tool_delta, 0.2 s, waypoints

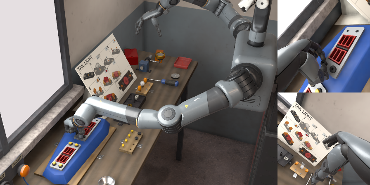R 55 821 1749, 0 100 0, -96 0 28, 96, tips 17 -13 122, 29 106 123, 6 107 125, -18 107 121. L -274 1116 1301, -3 100 4, 65 5 -76, 5, tips 17 -31 107, 25 -59 109, 6 -45 65, -13 -42 58. Base. Camera 1181, 0 56 83, 100 -1 0

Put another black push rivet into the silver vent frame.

R500500500t500500500 L501499503500500500495t501496499i500503499m500500500r500500500 B500500500
